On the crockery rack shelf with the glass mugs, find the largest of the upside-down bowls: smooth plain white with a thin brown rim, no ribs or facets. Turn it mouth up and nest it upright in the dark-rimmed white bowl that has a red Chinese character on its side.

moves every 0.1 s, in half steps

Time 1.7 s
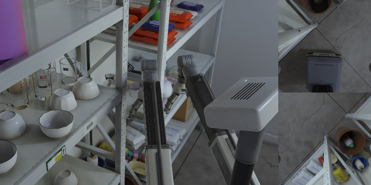C531 R560743624501600500405500467126t500425646i512574647m488574647e567691602 L518740606500600501594500533126t500575645i512426647m488426647e520689582

R500496498 L500496498
R500492498 L500492498
R500480498e500484500 L501480496e498482500
R501466496e500468498 L501466496e500468498
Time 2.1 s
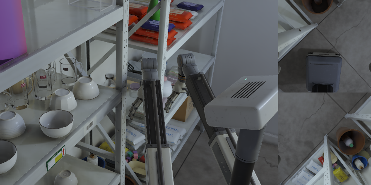C531 R560741624501600499405500467126t500425646i512574647m488574647e567689603 L518738605500600500594500533126t500575645i512426647m488426647e520687582

R501452496e500456500 L500452498e500456500
R500446498e500450500 L500446498e502450502
R500448498e500452502 L500448498e500452500
R500454498e500458500 L500454498e502456500
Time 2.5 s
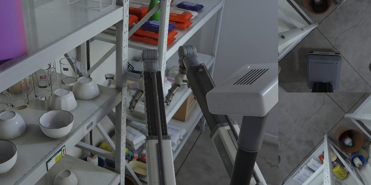C531 R560730624500600500405500467126t500425646i512574647m488574647e567679603 L518727605500600501594500533126t500575645i512426647m488426647e520677582

R500462498e500464500 L500462498e500464500
R500464498e500466500 L500464498e500466500
R501464496e500466498 L501464496e498466500
R501458496e500462498 L501460496e500462500
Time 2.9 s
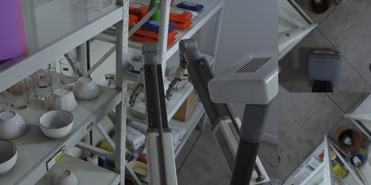C531 R560724624501600499405500467126t500425646i512574647m488574647e567672603 L518721605500600500594500533126t500575645i512426647m488426647e520670582

R500460498e500462500 L500462498e500464500
R500472498e500474500 L500472498e502474502
hold
hold
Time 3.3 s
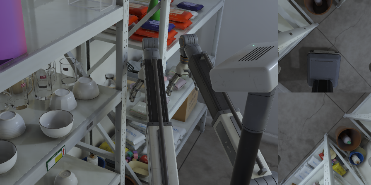C531 R560719624501600499405500467126t500425646i512574647m488574647e567666602 L518716605500600500594500533126t500575645i512426647m488426647e520664582

hold
hold
hold
R487486492504506501500t500506500i500494500m500494500 L501480470507490505500t500495500i500505500m500505500
R474474485510512502500t500512500i500488500m500488500 L498464443514478511500t500491503i500507502m500507502
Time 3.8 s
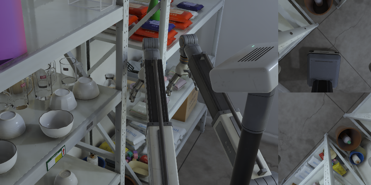C531 R559718624500600500405500469126t500426646i512572647m488572647e567665602 L518715604499600502594500535126t500574646i512427647m488427647e521663579

R465466478512516502500t500511500i500489500m500489500 L491452427518472513500t500498500i500502500m500502500
R462464473512518502500t500509499i500490499m500490499 L480450427518472513500t500492502i500506502m500506502
R457462468512518502500t500507500i500489500m500489500 L468448429518470515500t500481503i500515503m500515503
R454458463511520504500t500506500i500489500m500489500 L458446428518468515500t500498500i500502500m500502500
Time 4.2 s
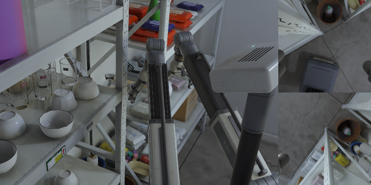C531 R551711619500600509402501481100t500440646i512557647m488557647e560660593 L514705589487598514584503554110t500563648i512436649m488436649e523657559

R453458457513520506500t500506500i500488500m500488500 L448446426518468515500t500493501i500507501m500507501
R453458453515520507500t500507500i500489500m500489500 L440448426516468515500t500513496i500491497m500491497
R456460450515522509500t500507500i500489500m500489500 L431450431513468517500t500510497
R457460448514522511500t500508500i500488500m500488500 L424452436513466517500
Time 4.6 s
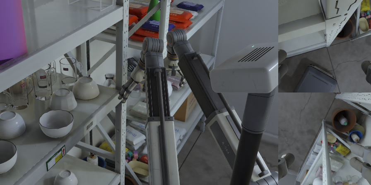C531 R542704611498598518400499494081t500447646i512545647m488545647e553654579 L503695576474594521570504571111t500564647i512436648m488436648e520651541

R461462446516520513500t500509500i500488500m500488500 L419454443513466517500
R463462445516520515500t500509500i500488500m500488500 L413456452511466516500
R467464443516520515500t500509500i500489500m500489500 L410462468511468518500
R469466444516520515500t500509500i500495500m500495500 L411466486511468520500
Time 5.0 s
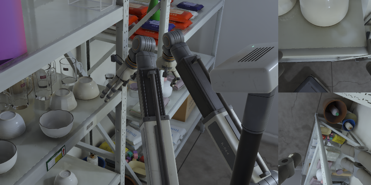C531 R533695599491594532401487511055t500458646i512530647m488530647e550650563 L482685565456588521548503588122t500571645i512431647m488431647e513647533

R473470446516518515500t500512500i500495500m500495500 L419472508512468522500
R479472449516518515500t500512500 L428476526512470524500
R482474452514516515500t500503499i500495499m500495499 L438480540512470524500
R483476456512514512500t500512496i500489497m500489497 L450484542510472522500
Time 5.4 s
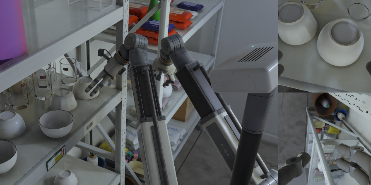C531 R527689589487589544406475522038t500470646i512525647m488525647e549649547 L465680569439578516526501597123t500571645i512431647m488431647e508648540

R490484474507508507500t500504499i500498499m500498499 L471490527505484515500
R498494489t500512497i500494498m500494498
Rt500498502i500506502m500506502 L502498500502500502500
L502498498
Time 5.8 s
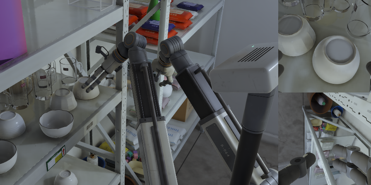C531 R526687586485587547407471524024t500478643i512519645m488519645e548649542 L461679573433573513519500598123t500571645i512431647m488431647e507649545

hold
Ri500502500m500502500
hold
R502496498 L503496496
R503494496 L503494496
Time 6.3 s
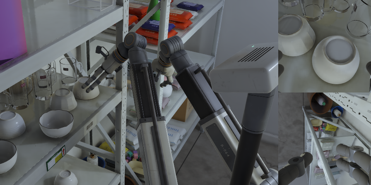C531 R526688586485587547407471524034t500474646i512525647m488525647e548649543 L461679573433573513519500598123t500571645i512431647m488431647e507649545

hold
hold
hold
L506504509t500496501i500502501m500502501
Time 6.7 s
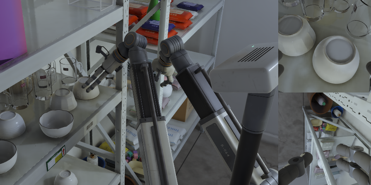C531 R526687585485587547407471524034t500474646i512525646m488525646e548649542 L461678573433573513519500598123t500571645i512431647m488431647e507649545

L511510520500500502500t500490502i500507502m500507502
L508518526t500496501i500503501m500503501
L500524524502498502500t500491502i500507502m500507502
L484534522t500504499i500497499m500497499
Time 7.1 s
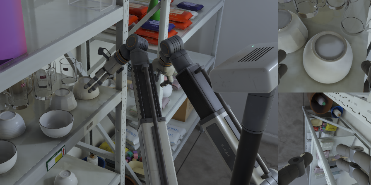C531 R526687585485587547407471524034t500474646i512525646m488525646e548649542 L462683578431572513518500598109t500562647i512437648m488437648e509652549

L471542517t500498500i500501500m500501500
L468542510t500506498i500496498m500496498
L473534505
L483522503
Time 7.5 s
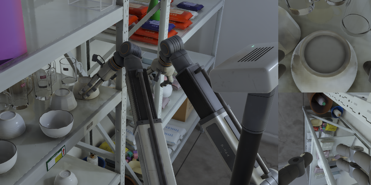C531 R526687585485587547407471524034t500474646i512525646m488525646e548649542 L455692581432572513518500598117t500567646i512434647m488434647e503660552

L490512500
L496504499
hold
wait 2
Lt500491500i500509500m500509500
